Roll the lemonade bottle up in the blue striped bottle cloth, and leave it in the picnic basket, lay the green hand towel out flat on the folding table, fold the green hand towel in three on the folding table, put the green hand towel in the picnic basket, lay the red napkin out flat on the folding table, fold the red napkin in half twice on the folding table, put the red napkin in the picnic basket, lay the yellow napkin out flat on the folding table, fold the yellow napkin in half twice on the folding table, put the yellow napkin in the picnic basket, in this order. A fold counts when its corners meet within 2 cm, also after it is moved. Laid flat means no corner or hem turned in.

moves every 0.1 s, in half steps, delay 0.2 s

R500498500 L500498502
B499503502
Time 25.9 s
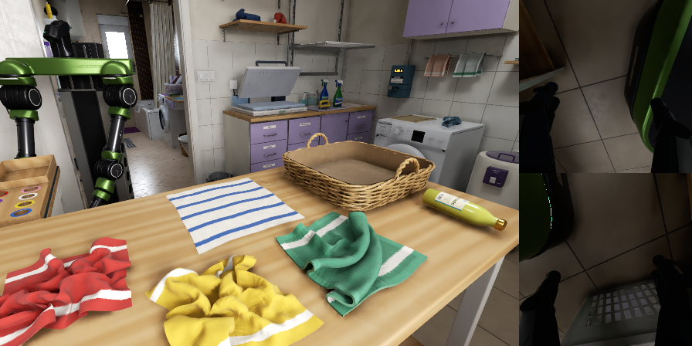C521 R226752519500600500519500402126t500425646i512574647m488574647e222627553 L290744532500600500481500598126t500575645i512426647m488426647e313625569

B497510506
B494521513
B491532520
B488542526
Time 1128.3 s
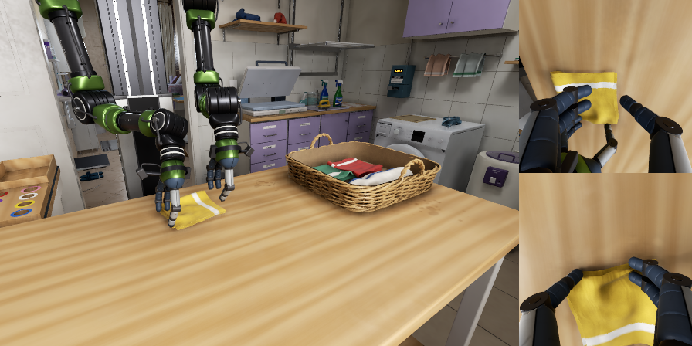C521 R442596410479598494446493584064t500459645i512540647m488541646e370535473 L475583419478597511549521415040t500529645i512472647m488472646e455531511

R498504502495500497500
Rt500499500
hold
hold
hold
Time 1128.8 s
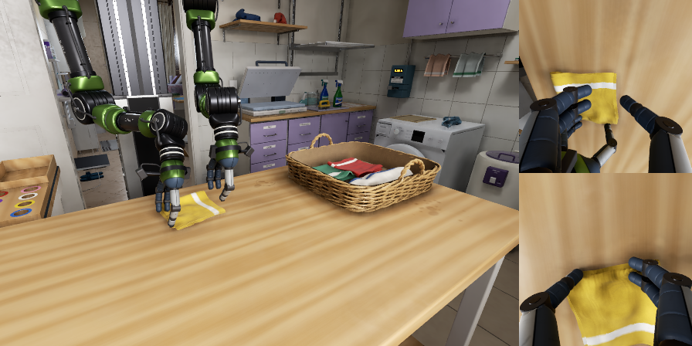C521 R442597410480598492446496584064t500459645i512540647m488540646e369535474 L475583419478597511549521415040t500529645i512472647m488472646e455531511

hold
R495502505500498500500t500490500i500508500m500509501
R493502509498496498500t500484500i500512500m500515501
R490502512t500483499m500516500
R490502512t500488499m500514499
R490502512t500499500m500510499
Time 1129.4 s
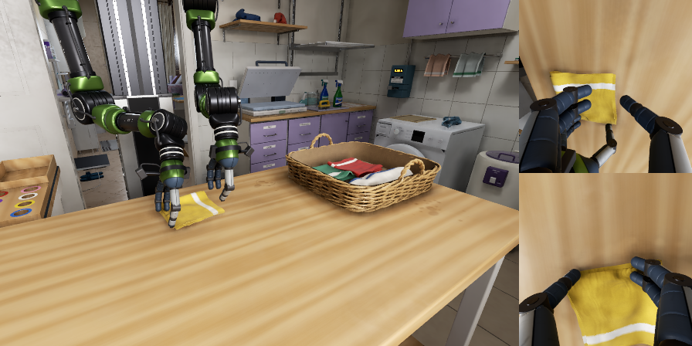C521 R441597410481598492446496584076t500452646i512546647m488545647e368535474 L475583419478597511549521415040t500529645i512472647m488472646e455531511

Rt500504501m500506499
R497496505m500502500
R498492502t500504500m500499500
R498484502t500503500m500498500
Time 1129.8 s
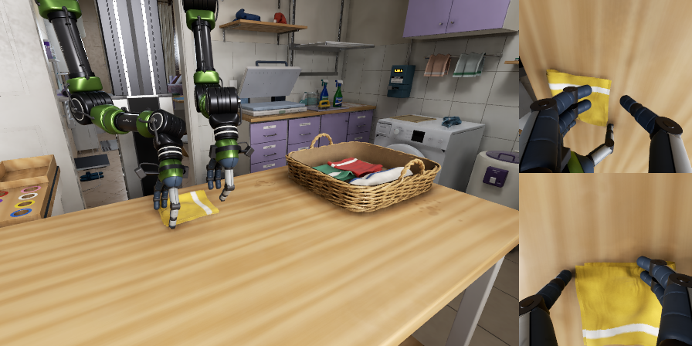C521 R440597412481598491445497583095t500443645i512552647m488559646e366535475 L475583419478597511549521415040t500529645i512472647m488472646e455531511

R498478502m500496500
R498474502m500495500
R498476502m500495500
hold
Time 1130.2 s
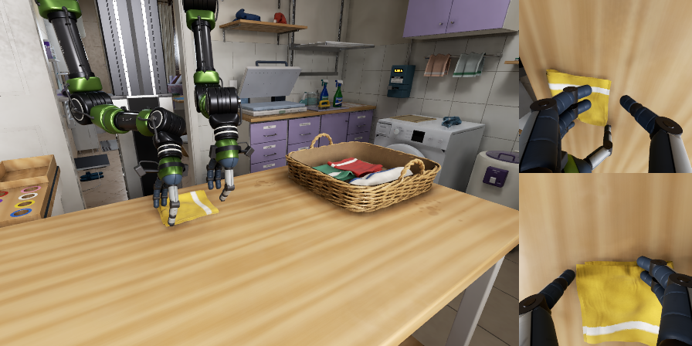C521 R440595412481598491445497583090t500447645i512552647m488557646e366535476 L475583419478597511549521415040t500529645i512472647m488472646e455531511

hold
hold
hold
R494486513507502495500t500504500i500496500m500495501 L476498526t500504500i500495500m500495500
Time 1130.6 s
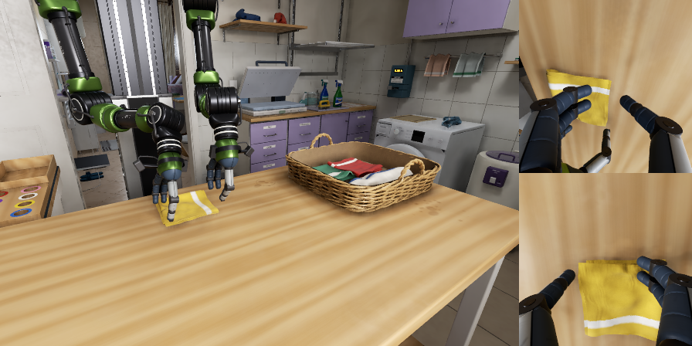C521 R440592412481598491445497583088t500447646i512552647m488553646e366536476 L475583419478597511549521415040t500529645i512472647m488472646e455531511

R490478526514504489500t500505500 L452498551t500513500i500487500m500487500
R486472535522504484500t500504500i500495500m500495500 L435500570500498500500t500518500i500481500m500481500
R482474539523504482500t500504500m500496500 L431500574
R483478541525504482500t500501500m500499500 L435500572500496500500m500491500
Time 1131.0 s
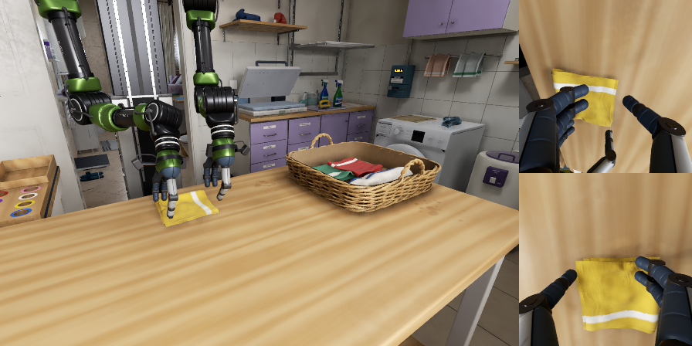C521 R439591414484599496446495584081t500451646i512549647m488549647e365536476 L471583423478597511549521415054t500537645i512465647m488465646e454532514

R481484542525506482500 L442500566
R480488540526506484500t500499500 L449500561
R478492540526506484500 L457502556500498500500
R476496540522504486500 L462506553
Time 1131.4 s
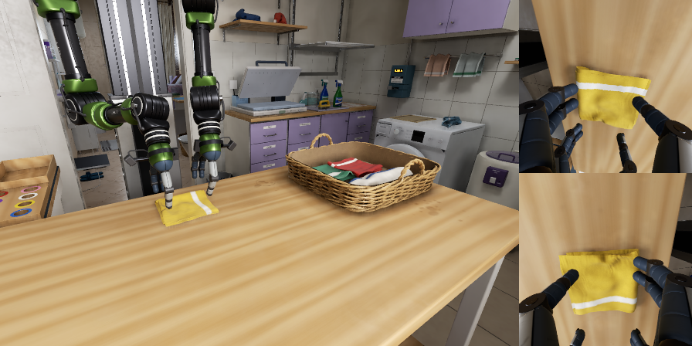C521 R437587421494599509447489584077t500453646i512547647m488547647e360536479 L461583434478597510551520416077t500548645i512453647m488454647e449536527

R473502543519504491500 L465512548500498502500
R473508543513502496500 L471522543
R476514538510502500500 L477532534
R484518527506500501500 L487536522
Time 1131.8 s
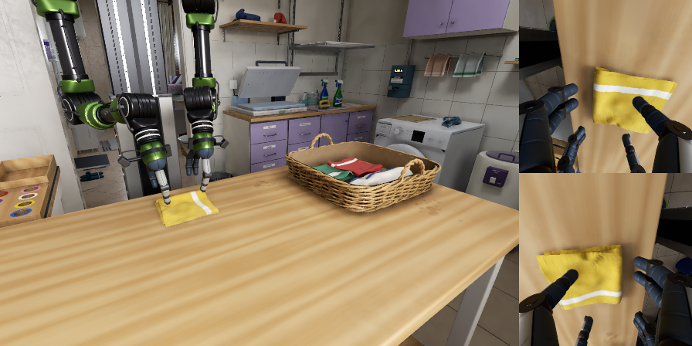C521 R433587427501598521448483584078t500452646i512547647m488547647e355537482 L455584442478597510551520417077t500548645i512453647m488453647e447537536

R490518516 L494532513
R497518507 L497528505
R498518502 L498522502
R498520502 L498518502
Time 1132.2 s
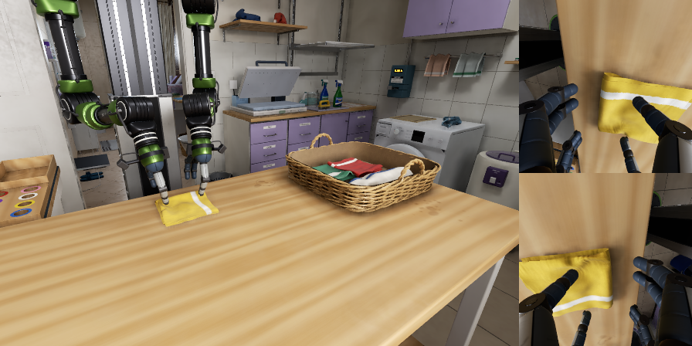C521 R431590432501597524448480583078t500452646i512547647m488547647e352537484 L453590446477597510551521417077t500548645i512453647m488453647e446537540

R498518502 L498514502
R498514502
hold
hold
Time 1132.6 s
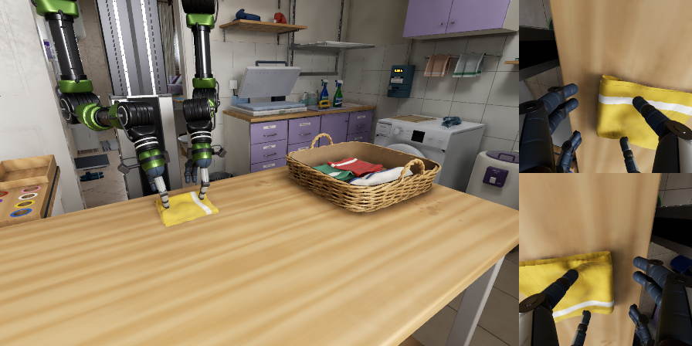C521 R431593432501597525448480583078t500452646i512547647m488547647e352537484 L453593446477597510551521417077t500548645i512453647m488453647e446537541

hold
hold
R500502500 L500504502
R500504500 L500506502
R500506500 L500508502
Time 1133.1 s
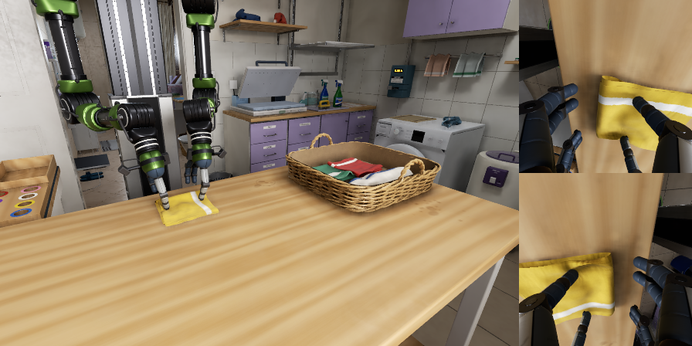C521 R431594432501597524448480583078t500452646i512547647m488547647e351537484 L453593446477597510551521417077t500548645i512453647m488453647e446537541

R498506502 L498508502
R498506502
hold
L498502502
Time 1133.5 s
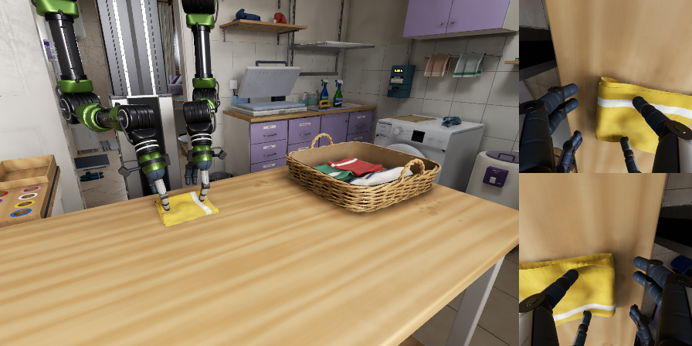C521 R431594431501597524448480583078t500452645i512547647m488547647e352537484 L453594446477597510551521417077t500548645i512453647m488453647e446537541

hold
hold
R493504509 L495502509
R489502518t500499500 L490502516
R484502525 L484502525
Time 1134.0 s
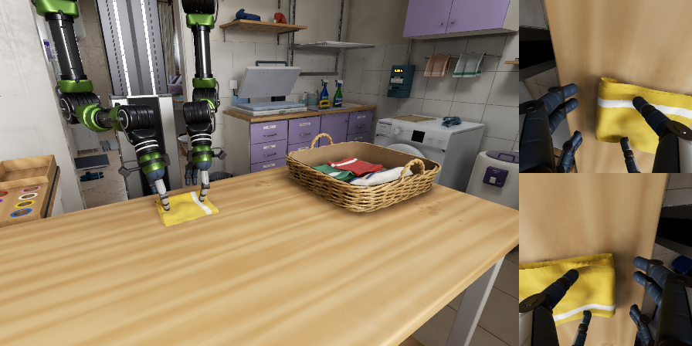C521 R431595431502597524448480583077t500452645i512547647m488547647e351537484 L453595446477597509552520417078t500548645i512453647m488453647e446537541

R481504532500500500500 L481502530500500498500
R479504534498500498500 L479504534497500496500t500500501
R478506538495500497500 L478506536495500497500
R476508538491500493500 L478506538491500493500t500499501
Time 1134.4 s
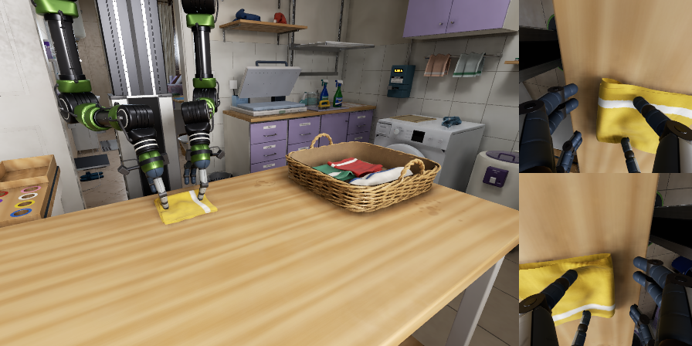C521 R429595434502597523448481583079t500451645i512547647m488547647e349537486 L451595449478597509552519417078t500549645i512453647m488453647e446537544

R474510539487500492500t500501501 L476510538485500492500
R476512538480500489500t500502501 L476512538480500489500t500497500
R476514536477500486500 L478514536477500486500
R479516534475500484500 L479514532475500484500
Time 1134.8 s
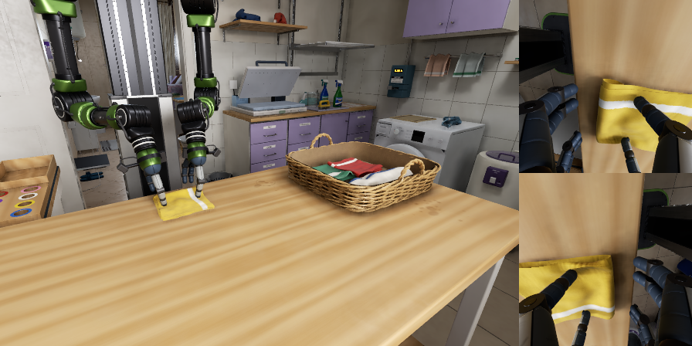C521 R426595440506598517448488584080t500450645i512547647m488547647e342536490 L448595454482598503552512416079t500550646i512453647m488453647e446536552

R481516530475500484500t500503500 L482516527475500484500t500498500
R484516525475500484500 L486516523473500484500t500498500
R487516520475500484500t500503500 L487514520473500484500
R489516518473500484500 L489514518473500484500
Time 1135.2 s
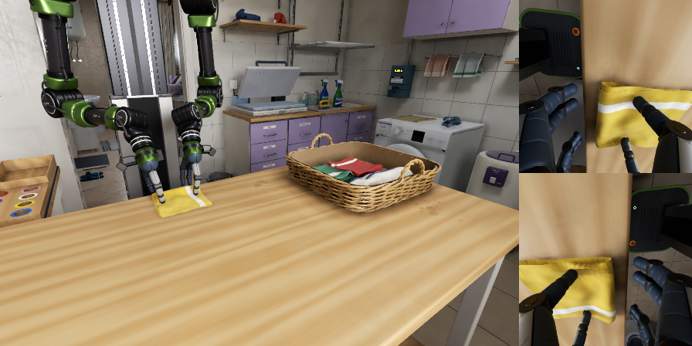C521 R423598444514599503448504585079t500451646i512547647m488547647e330533495 L445598458491599489553496415078t500548646i512453647m488453647e448534564

R490516516475500484500 L490514516475500486500
R494512511482498489500t500502500 L493510509482500489500
L495506505489502494500
hold
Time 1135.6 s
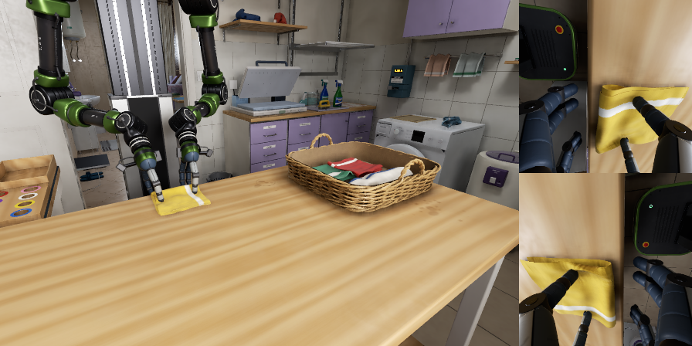C521 R421600446523597489449521583078t500452646i512547647m488547647e321531495 L444600461500597475552479417078t500548646i512453647m488453647e452532571

R498502502
R498502502500500500500
hold
hold
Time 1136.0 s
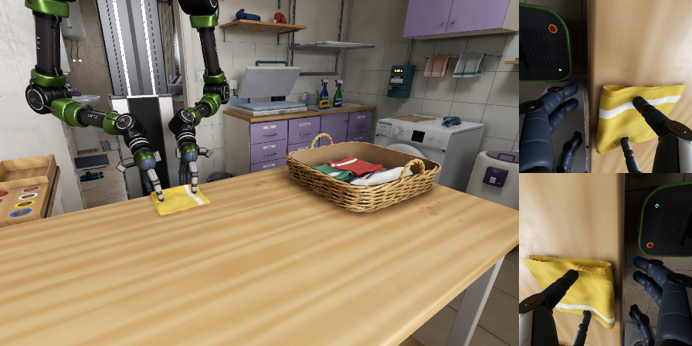C521 R421600447524596487449524582078t500452646i512547647m488547647e319530494 L444600461501596472551475418078t500548645i512453647m488453647e454531573

hold
R497506505493500495500 L499506504493500495500
R495512507484500490500 L497510507484500490500
R493516509477500486500 L493514509478500487500
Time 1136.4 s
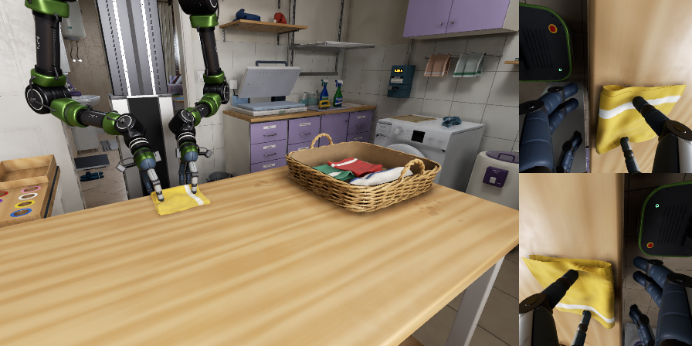C521 R421600447525596487449525582078t500452646i512547647m488547647e319530494 L444600461501596472551475418078t500548645i512453647m488453647e454531573

R494516511475500484500 L494514511473500484500
R494516511473500484500t500502500 L494516511473500484500t500499500
R495516509473500484500 L493516509473500484500
R495516509473500482500 L493514507473500484500
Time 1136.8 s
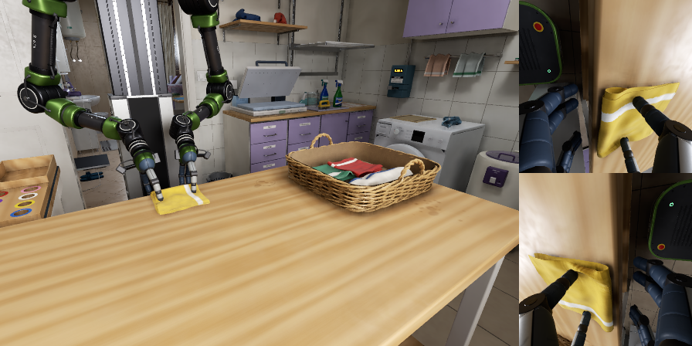C521 R420602448531592475451538579079t500451645i512547647m488547647e315529492 L443602462508592461549462421078t500548645i512453647m488453647e457530574

R495516509473500482500 L493514507473500484500
R495514509473500482500t500503500 L495514507473500484500
R495514509473500482500 L495514507473500484500
R497514507473498482500 L495514507473500482500
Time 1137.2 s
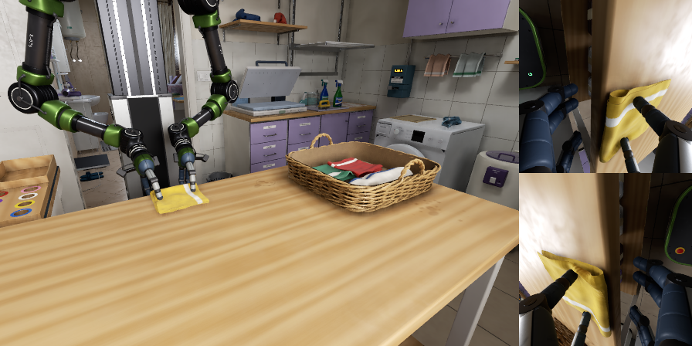C521 R420604449539584462456553572079t500451645i512547647m488547647e313528485 L443604463516584448545447428078t500549645i512453647m488453647e463530573

R497514507473498482500 L495514507473500482500
R497514507475498484500 L495512507473502482500t500497500
R495512509475500484500t500504500 L493512507473502484500
R494512511475500484500 L493512509475500486500
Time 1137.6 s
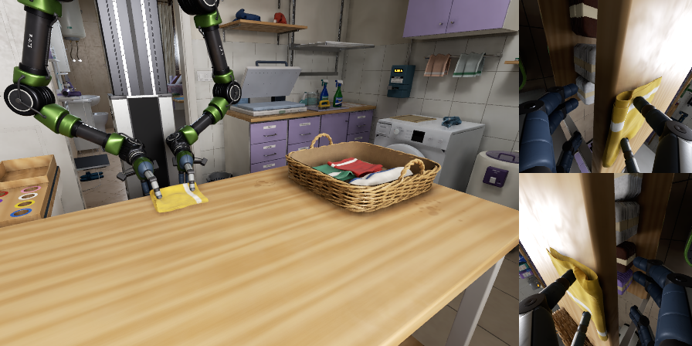C521 R419606449547573450461568563079t500451645i512547647m488547647e315529479 L442606464524573436539433437079t500549645i512453647m488453647e466531569

R494512513477500486500 L492510512475500486500
R492510515480500487500 L490510514480500487500
R491508518482500489500 L488508516482500489500t500497501
R489506520484500490500 L489506518484500490500
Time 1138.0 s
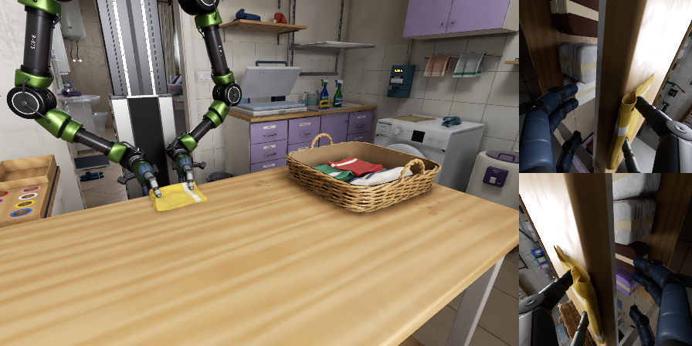C521 R419607451553562442467578553078t500451645i512547647m488547647e320531475 L441607465529561427533422447078t500548645i512453647m488453647e467532563

R487506520487500492500 L487504520488500492500
R487504520 L487504520493500495500
R487502520t500504501 L487502520
R489502518 L491502518
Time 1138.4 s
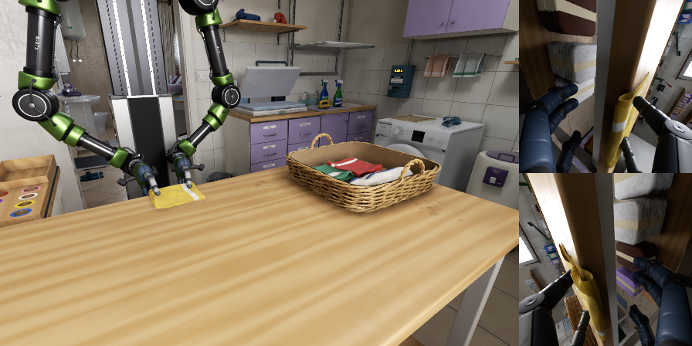C521 R417608453556553437471584546078t500452645i512547647m488547647e325532471 L440608468532553422528416454078t500548646i512453647m488453647e466533557

R490500514 L492500513500500500500t500497500
L495500509
R497500505t500504500 Lt500497499
hold
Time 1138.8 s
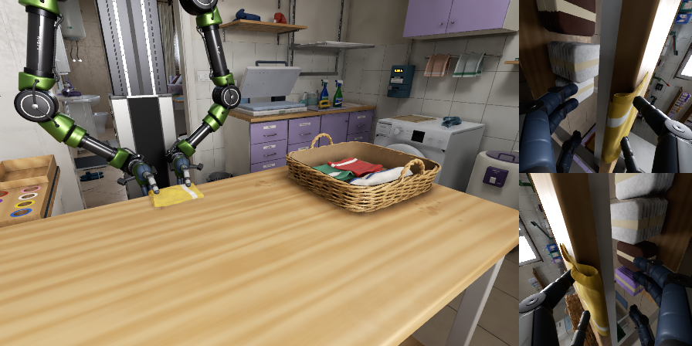C521 R416608456556552436472585545078t500452646i512547647m488547647e328532469 L438608470533552421528415455078t500548646i512453647m488453647e467534555

hold
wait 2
R500496500 L500494500
R500488498 L500488500
R503484495 L503484495
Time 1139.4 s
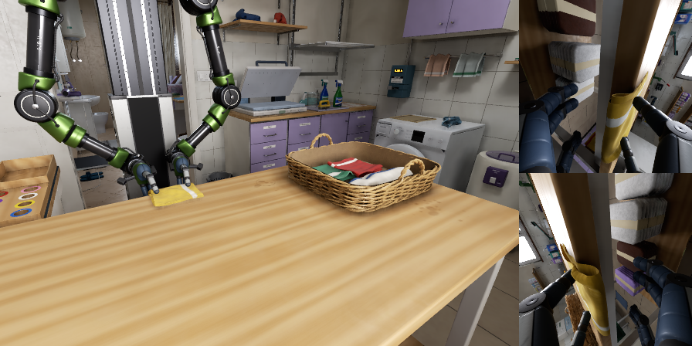C521 R415608456556552436472585545078t500452646i512547647m488547647e328532468 L438608470533552421528415455077t500548645i512453647m488453647e467534555

R505484493t500502500 L505484493t500500501
R505488493t500498500 L505486493t500502500
Rt500497500 Lt500502500
hold
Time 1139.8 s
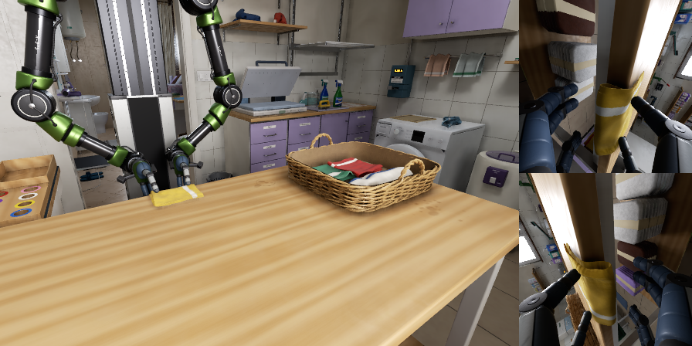C521 R416606455556553436472585545075t500455646i512547647m488547647e326532468 L438606470533553422528415455076t500546645i512453647m488453647e468533556

Lt500501500
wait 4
L500502500
hold
hold
hold
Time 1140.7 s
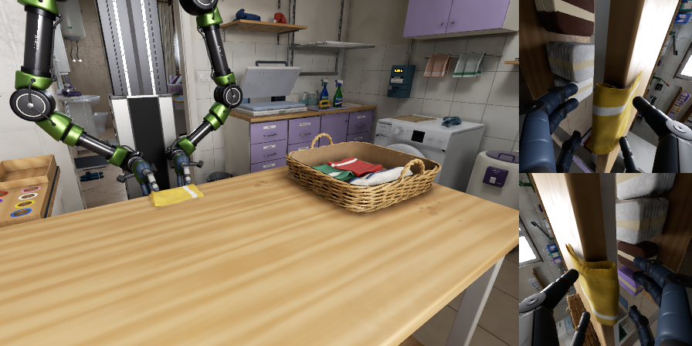C521 R416606455556553436472585545077t500452646i512547647m488547647e325532468 L439605469533553421528415455078t500548645i512453647m488453647e469533557

R502492500t500503500i500496500m500496500 L500494498500500502500t500496500i500504500m500504500
R504486497502500502500t500504500i500495500m500495500 L501486496502500502500t500495500i500505500m500505500
R503484495504500501500t500504500 L503484493t500495500m500505500
R503486493t500504500i500495500m500495500 L505486495504500501500t500495500i500505500m500505500
R503488495502500502500t500505500i500495500m500495500 L505488495t500495500i500505500m500505500
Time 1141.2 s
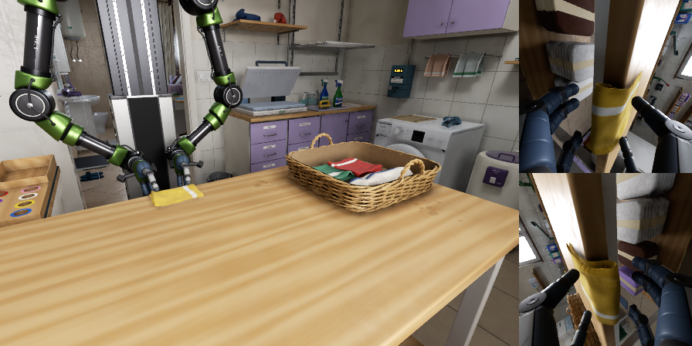C521 R416605455556553436472585545073t500454646i512544647m488545647e325531468 L439605469532553422528416454073t500545645i512456647m488456647e469533557

R503490495502500502500i500495500m500495500 L504490497502500502500t500495500i500505500m500505500
R504492497502500502500t500505500i500495500m500495500 L502490498502500502500t500495500i500505500m500505500
R502492498502500502500t500505500i500495500m500495500 L502492498502500502500t500495500i500505500m500505500
R500492500502500502500t500505500i500495500m500495500 L500492500502500502500t500495500i500505500m500505500
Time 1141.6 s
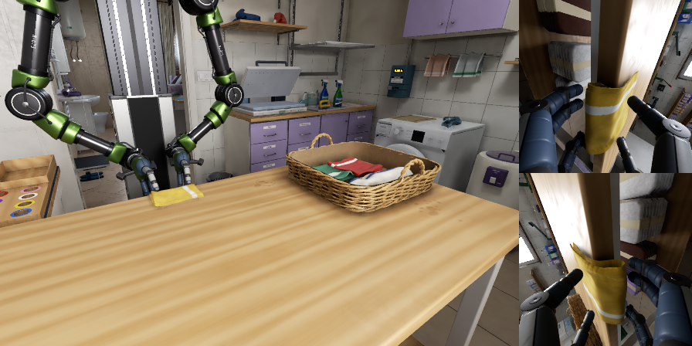C521 R417603454555555437471583547063t500459646i512539647m488539647e322531469 L440603468532555423529417453061t500540645i512461647m488461647e470532559

R498490500502500502500t500505500i500495500m500495500 L498492500502500502500t500495500i500505500m500505500
R496490503505500503500t500505500i500495500m500495500 L498492502503500504500t500495500i500505500m500505500
R496490503505500503500t500506500i500495500m500495500 L498490502505500503500t500495500i500505500m500505500
R499490504505500503500t500506500i500495500m500495500 L499490504505500503500t500495500i500505500m500505500
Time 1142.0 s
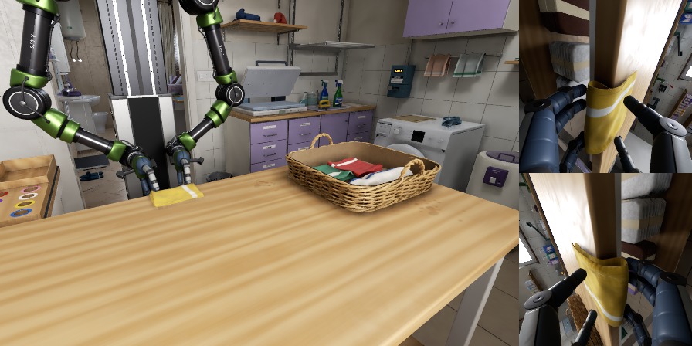C521 R417602454555556438470582548052t500465646i512534647m488534647e321530469 L440602468531556423530418452050t500534645i512466647m488467647e470532560

R499492504505500503500t500506500i500495500m500494500 L499490504507500503500t500495500i500505500m500505500
R499492504507500503500t500506500i500494500m500494500 L497490505505500503500t500495500i500505500m500505500
R497492505t500506500i500494500m500494500 L497490505505500503500t500495500i500505500m500505500
R497490505505500503500t500506500i500494500m500494500 L497492505505500503500t500495500i500505500m500505500
